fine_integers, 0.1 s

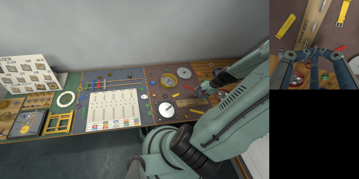R 258 -302 895, 1 -1 -100, 99 -10 1, 0, tips 0 -10 146, 6 5 144, -6 4 145. Base. Head -6 63. Camera 35 203 1510, 45 -5 -89, -11 -99 0
25837,-30157,89482,23268,20969,24,13,0,-958,14576,603,452,14433,-559,433,14451,0,0,0,-1055,10969

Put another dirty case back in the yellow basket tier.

29352,-26093,90456,25242,18606,48,0,0,242,13877,-491,-323,13706,443,-465,13751,1,16,0,-1050,10968
